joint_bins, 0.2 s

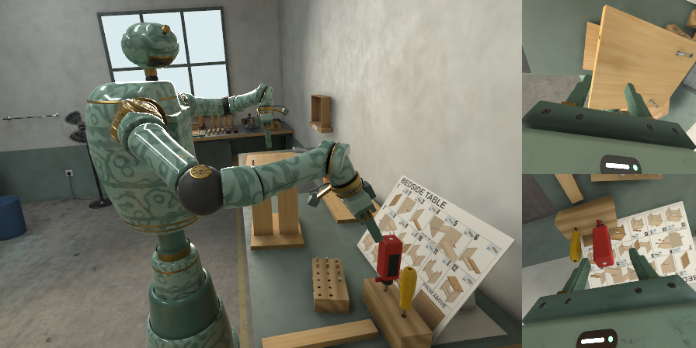R joints 58 55 -55 85 83 -81 49, 581 -390 1072, 46 2 -89, 1 100 3, 70. L joints 78 54 -68 116 127 -106 -91, 407 186 1162, 1 -29 -96, -8 -95 29, 60. Torso joints 463. Base. Camera 284 -994 1443, 7 94 -32, 99 -9 -7

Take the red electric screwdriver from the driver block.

125 130 129 126 123 136 118 163 128 128 128 128 128 128 128 140 128 128 128 128
